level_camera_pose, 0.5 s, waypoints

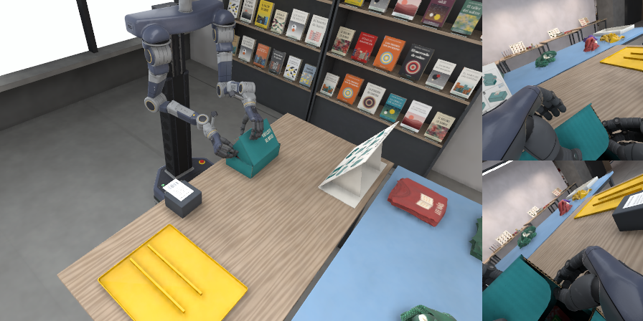R 44 977 1172, 93 30 -22, -23 0 -97, 0, tips 15 38 124, 23 53 125, 4 52 124, -12 45 119, -28 50 109. L 97 905 1213, -18 88 -43, -55 28 79, 63, tips 17 -3 124, 20 -80 125, 4 -81 125, -13 -81 121, -28 -83 109. Base. Camera 1088, 5 66 75, 100 -7 0
R511744543593530478477500403000t500500500i500500500m500500500r500500500l500500500 L524726553482588457445528579063t500500500i500500500m500500500r500500500l500500500 B500500500

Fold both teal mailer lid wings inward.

R511746543593531479478500402000t503524490i498486494m500495498r500499500l500499500 L525728553484588456445529578052t498498500i501510500m500510500r500509500l500510500
